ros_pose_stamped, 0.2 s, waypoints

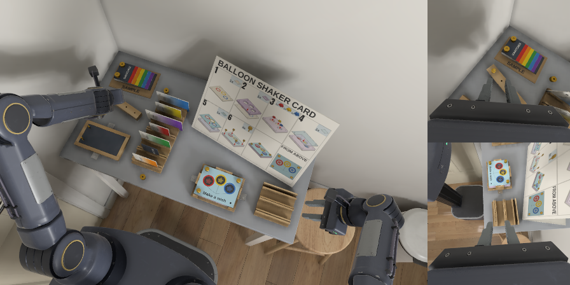R 435 -348 186, -4 50 -87, 100 7 -1, 27. L 544 388 94, 44 31 -84, 58 -82 0, 28. Base. Camera 177 -126 1109, 33 11 -94, 41 -91 4
right_pose: {position: {x: 0.4345, y: -0.3481, z: 0.1862}, orientation: {x: -0.659, y: -0.707, z: -0.174, w: 0.191}}
right_gripper: {position: 0.0265}
left_pose: {position: {x: 0.5437, y: 0.3883, z: 0.0936}, orientation: {x: -0.915, y: -0.291, z: -0.268, w: 0.086}}
left_gripper: {position: 0.0275}
base: {forward: 0.0000, left: 0.0000, turn_left: 0.000}

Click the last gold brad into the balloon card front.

right_pose: {position: {x: 0.4345, y: -0.3482, z: 0.1862}, orientation: {x: -0.658, y: -0.707, z: -0.174, w: 0.192}}
left_pose: {position: {x: 0.5530, y: 0.4100, z: 0.0808}, orientation: {x: -0.903, y: -0.322, z: -0.267, w: 0.093}}
